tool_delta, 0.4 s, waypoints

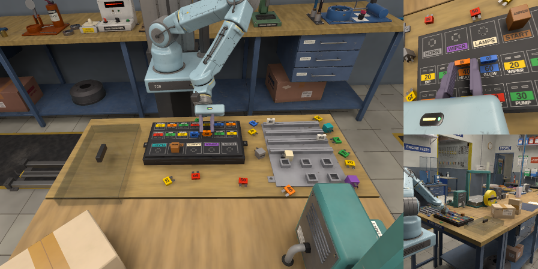R -21 563 666, -2 57 -82, -100 0 2, 26. Base. Camera 1485, -3 66 75, 100 5 0

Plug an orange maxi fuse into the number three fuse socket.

R490500508500498499490 B500500500
